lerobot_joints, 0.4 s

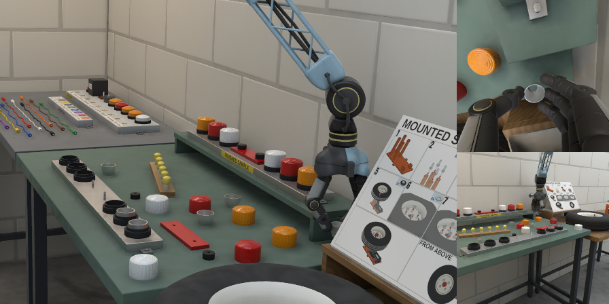R joints 32 92 -13 48 19 40 -14, 732 -506 918, 3 -3 -100, 85 -52 4, 35, tips 0 -27 175, 30 22 176, 0 31 179, -30 22 176. Torso joints 935. Camera -478 -1518 1448, 64 73 -24, 76 -65 5
{"j1.pos": 31.6, "j2.pos": 92.4, "j3.pos": -12.5, "j4.pos": 47.5, "j5.pos": 19.1, "j6.pos": 39.6, "j7.pos": -14.2, "grip.pos": 23, "thumb_x.pos": 0.0, "thumb_y.pos": -26.9, "thumb_z.pos": 174.8, "index_x.pos": 30.3, "index_y.pos": 21.9, "index_z.pos": 176.5, "middle_x.pos": 0.0, "middle_y.pos": 30.9, "middle_z.pos": 178.7, "ring_x.pos": -30.3, "ring_y.pos": 22.0, "ring_z.pos": 176.4, "t1.pos": 935.0}

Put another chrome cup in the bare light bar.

{"j1.pos": 28.6, "j2.pos": 80.5, "j3.pos": -11.1, "j4.pos": 69.5, "j5.pos": 21.5, "j6.pos": 30.0, "j7.pos": -20.4, "grip.pos": 13, "thumb_x.pos": 0.0, "thumb_y.pos": -23.0, "thumb_z.pos": 174.0, "index_x.pos": 30.3, "index_y.pos": 22.4, "index_z.pos": 176.6, "middle_x.pos": 0.0, "middle_y.pos": 21.9, "middle_z.pos": 176.7, "ring_x.pos": -30.3, "ring_y.pos": 23.4, "ring_z.pos": 177.3, "t1.pos": 933.9}
